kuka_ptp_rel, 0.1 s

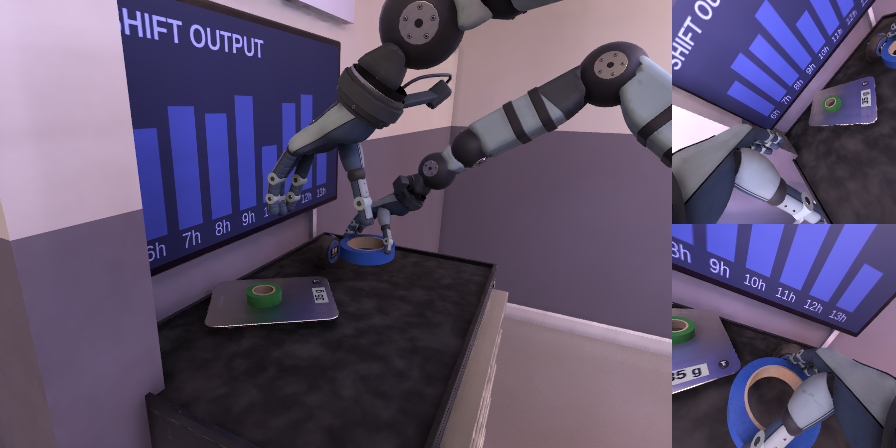R joints 138 18 2 88 0 -8 16, 649 -265 85, 16 39 -91, 92 -39 -1, 81, tips 13 -20 98, 18 95 101, 3 96 102, -11 94 100. L joints 149 10 52 85 58 -24 -16, 555 76 246, 0 0 -100, -100 0 0, 81, tips 13 10 103, 18 -89 104, 3 -89 105, -11 -90 102. Torso joints 745. Camera 352 440 357, 44 -85 -29, -88 -47 2

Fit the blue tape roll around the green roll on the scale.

R: PTP_REL {A1 -1.32, A2 -2.90, A3 2.18, A4 -1.60, A5 2.74, A6 0.11, A7 4.01}
